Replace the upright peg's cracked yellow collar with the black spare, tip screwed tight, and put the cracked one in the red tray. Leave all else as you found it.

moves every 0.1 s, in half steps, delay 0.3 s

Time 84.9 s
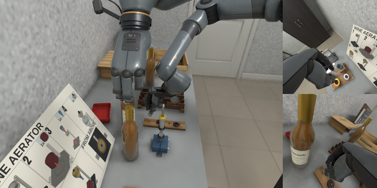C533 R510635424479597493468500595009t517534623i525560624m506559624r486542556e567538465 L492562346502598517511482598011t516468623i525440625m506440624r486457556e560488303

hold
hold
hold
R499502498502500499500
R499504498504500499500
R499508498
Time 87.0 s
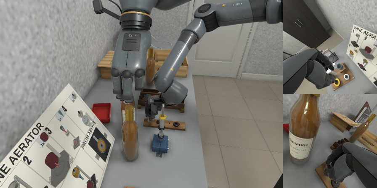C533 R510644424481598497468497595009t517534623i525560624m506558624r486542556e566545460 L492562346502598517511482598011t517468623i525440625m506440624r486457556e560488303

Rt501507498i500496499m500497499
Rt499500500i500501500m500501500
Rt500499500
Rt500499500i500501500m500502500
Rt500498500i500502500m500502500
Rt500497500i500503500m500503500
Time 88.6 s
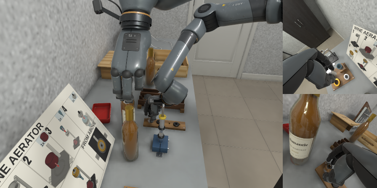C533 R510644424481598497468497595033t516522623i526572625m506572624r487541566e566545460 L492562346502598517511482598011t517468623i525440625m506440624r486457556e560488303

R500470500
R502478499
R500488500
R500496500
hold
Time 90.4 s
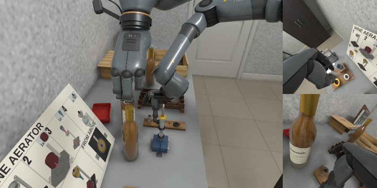C533 R510637424481598497468497595071t516488622i529605624m506545577r487541567e566540463 L492562346502598517511482598011t517468623i525440625m506440624r486457556e560488303

R505474490499500503500t500512502i499492501
R506454481498498505500t500511501i499489501
R511436471496498508500t500510498i499488499
R512420464495498508500t500511492i499489494
R513410461495496508500t500513485i499488488
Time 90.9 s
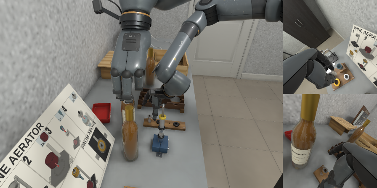C533 R510633422479598496468497595058t517497624i528599625m506544575r487541567e566539463 L492562346502598517511482598011t517468623i525440625m506440624r486457556e560488303

R515408458495496510500t500511486i499488485
R516412456495498510500t500509491i499490490
R520424444495496510500t500502500i500499500m500500499
R523442428495496510500t500500499i500501499
R524468419495498510500t500501499i500498498
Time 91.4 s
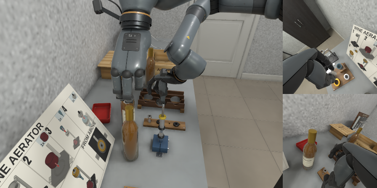C533 R514609412471595491465499594029t517515609i527578611m506544575r487541567e567529466 L492562346502598517511482598011t517468623i525440625m506440624r486457556e560488303

R522494422495498508500t500506498i499492496m500500499r500500499
R515524448t500502500i500500499m500500501r500499500
R508546480499498503500t500501500i500499500m500500501
R503556497t500499500i500502501r500500501
R501554502t500499500
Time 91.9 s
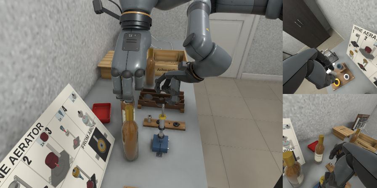C533 R519599392463592485463500593022t517520607i526572608m506544574r487541566e561528458 L492562345502598517511482598011t517468623i525440625m506440624r486457556e560488303

R501554502
R500552500
R500542500
R500528500
R502516499
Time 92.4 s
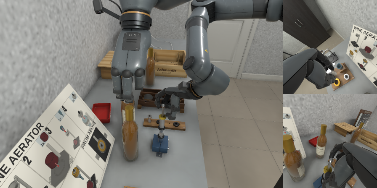C533 R520616391462591485462500593023t517519608i526574609m506544575r487540567e559538453 L492562346502598517511483598011t517468623i525440625m506440624r486457556e560488303

hold
hold
R500498500
hold
hold
Rt500505500i500495500
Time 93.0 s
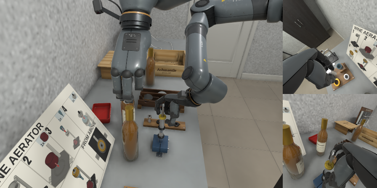C533 R520620391462591485462500593024t517519608i526574609m506544575r487540567e559540452 L492562346502598517511482598011t517468623i525440625m506440624r486457556e560488303

hold
R500500500i500495500
Rt500502500i500495500
R500500500i500495500
Rt500502500i500495500
Rt500503500i500495500
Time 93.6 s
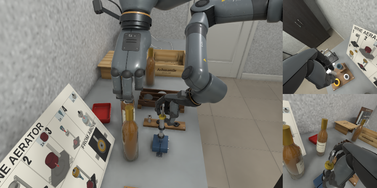C533 R520620391462591485462500593016t517523608i526569609m506544575r487540567e559540453 L492562346502598517511482598011t517468623i525440625m506440624r486457556e560488303

Rt500499500i500499500
Rt500501499i500498499m500500499r500500499
Rt501504498i500496497m500500497r500500497
Rt501506498i500495497
Rm500500497r500500497
Rt500505498i499494498m500500497r500500497
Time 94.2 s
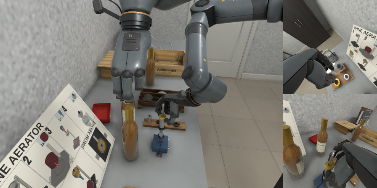C533 R520620391462591485462500593013t517525608i525564609m506544575r487540567e559540453 L492562346502598517511482598011t517468623i525440625m506440624r486457556e560488303

Rm500500497r500500497
Rm500500497r500500497
Rt501504499m500500497r500500497
hold
Rm500500497r500501497
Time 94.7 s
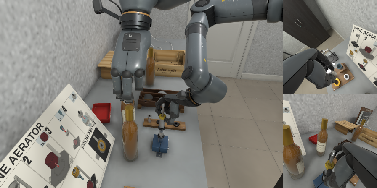C533 R520620391462591485462500593010t517527607i525564609m506544570r487540562e559540453 L492562346502598517511482598011t517468623i525440625m506440624r486457556e560488303

hold
R500492500m500500497
R500480500m500501498r500501499 Lt502490498i500509497
R500466500
R500452500
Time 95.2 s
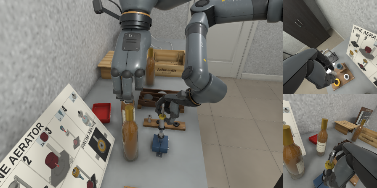C533 R520620391462591485462500593010t517527608i525564609m506544565r487541557e559540452 L492562346502598517511482598011t517468623i525440625m506440624r486457556e560488303

R500444500
R500442500
R500442500
R497440503
R488438509500498500500
